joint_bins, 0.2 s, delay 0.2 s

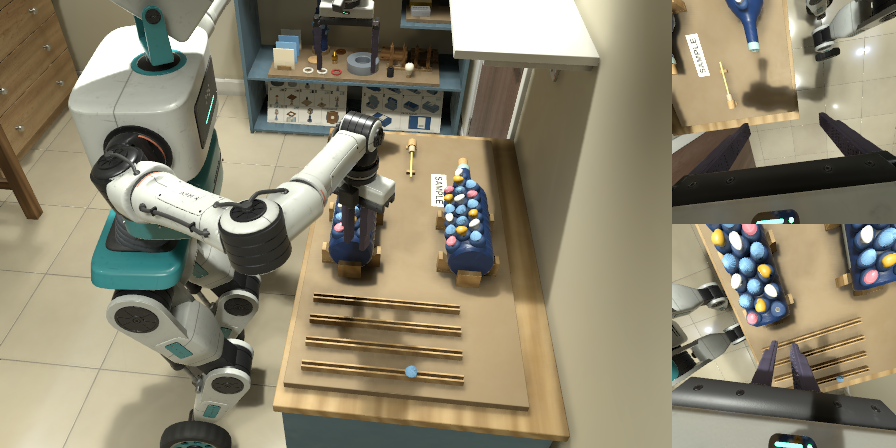R joints 106 42 -101 107 -79 86 8, 437 -175 174, 0 0 -100, 83 -56 0, 25. L joints 129 66 -116 99 106 -98 114, 431 383 253, 0 0 -100, -99 12 0, 128. Torso joints 340. Base. Camera 385 -976 988, 1 72 -69, 100 -1 0

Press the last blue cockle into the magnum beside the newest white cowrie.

123 141 129 108 123 131 64 71 128 128 128 128 128 128 128 255 128 128 128 128
